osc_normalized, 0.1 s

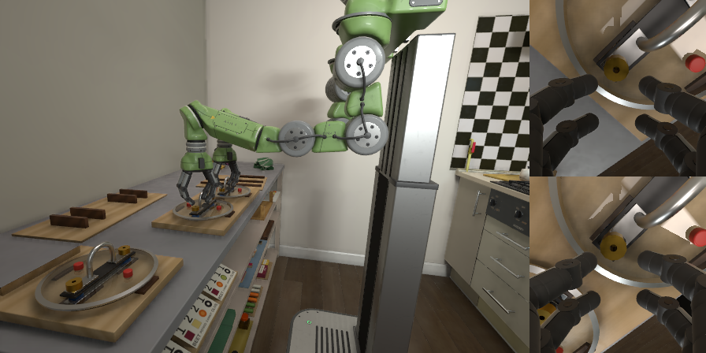R 522 -41 89, -1 0 -100, -69 -73 1, 31, tips 18 -24 147, 18 24 147, -18 24 147, -18 -24 146. L 522 198 98, 0 0 -100, -70 -72 0, 32, tips 18 24 146, 18 -24 146, -18 -24 146, -18 24 147. Base. Camera 161 905 344, 20 -96 -22, -98 -21 3

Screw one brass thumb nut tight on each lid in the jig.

[0.000, 0.000, 0.000, 0.000, 0.000, 0.000, 0.50, 0.000, 0.000, 0.000, 0.000, 0.000, 0.000, 0.000, 0.000, 0.000, 0.000, 0.000, 0.000, 0.001, -0.001, -0.006, 0.000, 0.000, 0.000, 0.49, 0.000, 0.000, 0.000, 0.000, 0.000, 0.000, 0.000, 0.000, 0.000, 0.000, 0.000, 0.000, 0.000, 0.000, 0.000]
